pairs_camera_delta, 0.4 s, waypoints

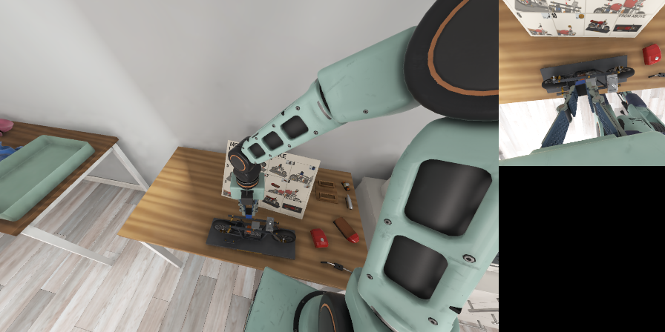R -2 157 624, 2 66 75, 100 3 -4, 21. Base. Camera 804, 0 -65 -76

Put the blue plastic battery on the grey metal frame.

position x=-39 y=+29 z=+23 rotation rx=-0.2 ry=+3.9 rz=+5.4 grip=-11 | base forward=+0 left=+0 turn_left=+0.0
